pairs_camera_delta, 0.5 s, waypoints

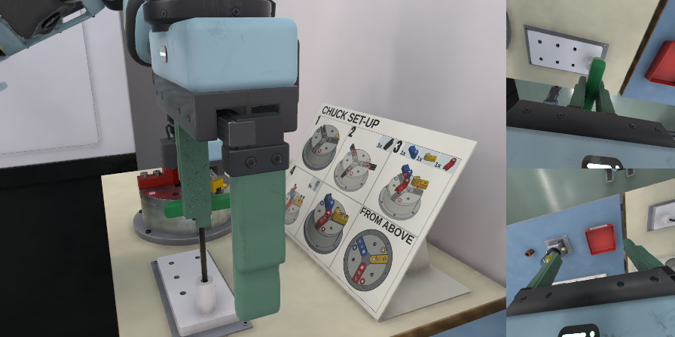R -20 41 242, 2 95 31, -36 -28 89, 110. L -74 66 567, 3 95 30, 35 28 -90, 17. Base. Camera 413, -2 -95 -31

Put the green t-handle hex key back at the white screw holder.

R: position x=+0 y=+0 z=+0 | L: position x=+1 y=+34 z=+11 rotation rx=+0.1 ry=+0.0 rz=+0.0 grip=-17 | base forward=+0 left=+0 turn_left=+0.0
